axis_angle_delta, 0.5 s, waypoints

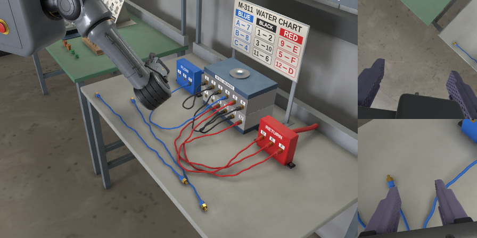R 446 -220 929, 58 40 -71, 57 -82 0, 51. L 534 396 1439, 0 0 -100, 0 -100 0, 94. Base. Camera -764 -975 1771, 72 36 -59, 44 -90 -1

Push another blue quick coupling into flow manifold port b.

right position: -0.6 9.3 -5.9; rotation: 0.03 -0.02 1.00 15.5; gripper: 5.2
left position: 0.0 0.0 0.0; rotation: -0.87 -0.47 -0.13 0.1
base: 0.0 0.0 0.0
